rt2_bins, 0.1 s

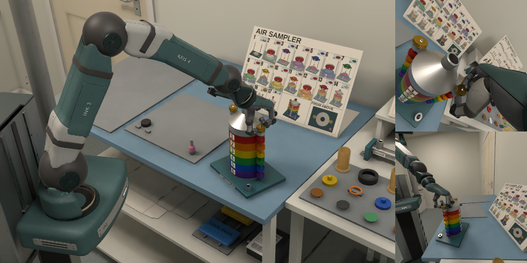R 479 376 201, 9 -8 -99, 64 77 0, 18, tips 17 24 106, 17 70 108, 6 44 74. Base. Camera 658 -908 1085, -23 80 -56, 97 24 -6

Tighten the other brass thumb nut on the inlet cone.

0 129 128 128 124 122 138 207 128 128 128 128 128 128 128 128 128 128 128 128
